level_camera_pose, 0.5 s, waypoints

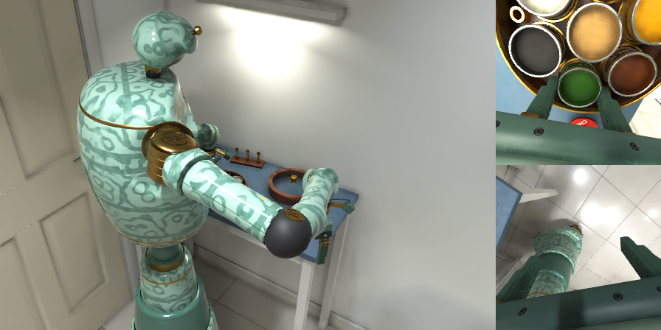R 198 827 856, 0 100 0, 28 0 -96, 110. L -134 1007 1412, 0 100 1, -54 1 -84, 53. Base. Camera 1051, 1 55 83, 100 -3 0
R549707464500600500528500404110 L467752603500600501446501416053 B500500500

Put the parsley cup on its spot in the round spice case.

R550707464 L467752603500600501446501416068
